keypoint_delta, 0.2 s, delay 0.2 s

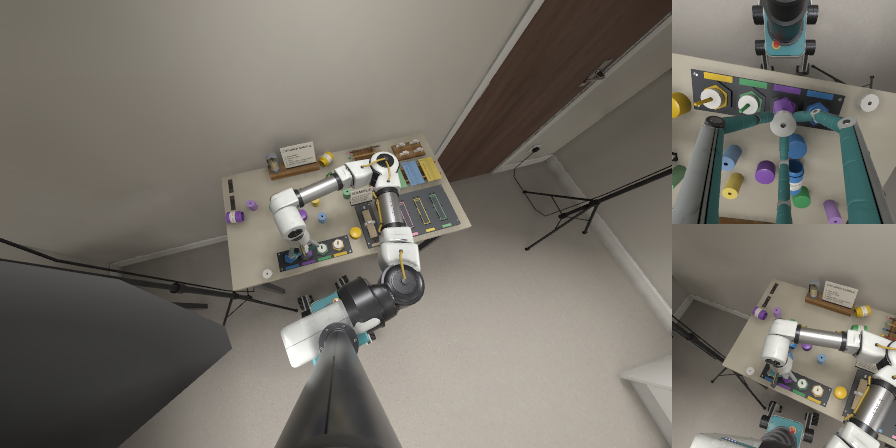R -137 916 242, 0 100 0, -100 0 9, 33, tips 0 -23 199, 19 11 199, -21 12 199. Camera 1017, 0 93 36, 100 0 0

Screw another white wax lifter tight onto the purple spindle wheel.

R500505498486500502516500500t500511497i487491495m514491496
